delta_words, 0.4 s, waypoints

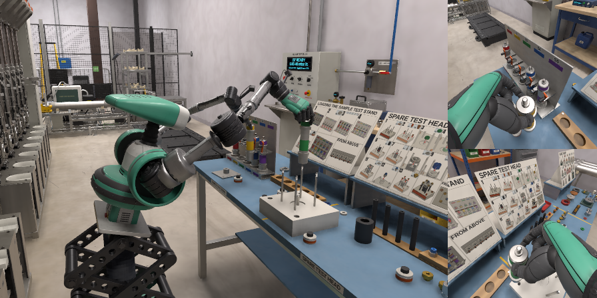R 330 238 1380, 35 86 36, 72 0 -70, 20, tips 14 22 124, 15 69 126, 7 45 63, -10 42 57, -22 41 51. L 126 310 1670, 50 86 8, 16 0 -99, 20, tips 15 -22 124, 14 -69 125, 7 -45 63, -10 -42 57, -22 -41 51. Base. Camera 1407, 0 25 97, 100 0 0

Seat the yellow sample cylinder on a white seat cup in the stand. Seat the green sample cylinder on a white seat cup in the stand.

R left 25 up 53 near 14 ccw 3 close 15t502519495i503481495m500500500r500502499l500501499 L left 81 up 11 away 71 cw 1 close 15t501482496i503518495m500500500r500499499l500499499 B500500500
